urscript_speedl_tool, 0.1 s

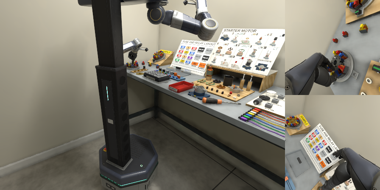R 414 30 1289, 0 100 0, 50 0 87, 96, tips 15 -12 123, 21 106 124, 4 106 125, -13 107 122, -28 104 102. L -102 339 1563, -27 96 4, 12 8 -99, 3, tips 15 -34 123, 16 -60 125, 6 -43 73, -10 -40 64, -21 -39 58. Base. Camera 1267, 0 40 91, 100 1 0

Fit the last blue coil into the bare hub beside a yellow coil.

speedl(in_tool([0.000, 0.000, 0.000, 0.00, 0.00, 0.00]), a=5) # right
rq_move(0) # right
set_thumb([0.000, 0.000, 0.000]) # right
set_index([0.000, 0.000, 0.000]) # right
set_middle([0.000, 0.000, 0.000]) # right
set_ring([0.000, 0.000, 0.000]) # right
set_little([0.000, 0.000, 0.000]) # right
speedl(in_tool([0.094, -0.008, -0.133, 0.01, 0.24, -0.12]), a=5) # left
rq_move(249) # left
set_thumb([-0.007, 0.076, 0.022]) # left
set_index([-0.007, -0.067, 0.027]) # left
set_middle([0.000, -0.001, 0.057]) # left
set_ring([0.000, -0.002, 0.060]) # left
set_little([-0.009, 0.010, 0.048]) # left
set_base([0.000, 0.000, 0.00])
